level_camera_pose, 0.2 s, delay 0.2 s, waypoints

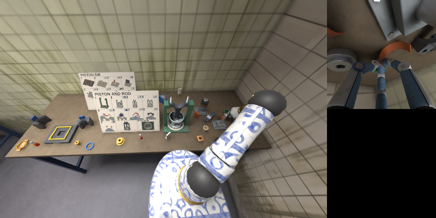R 524 718 522, -5 89 45, -55 -40 73, 0, tips 0 -6 145, 7 5 146, -6 2 145. Base. Camera 752, 0 77 63, 100 0 0
R631679380495589545445460573000t500500500i500500500m500500500 B500500500

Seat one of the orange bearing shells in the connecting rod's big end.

R631680380494589544446460574028t500521485i471483476m529485475
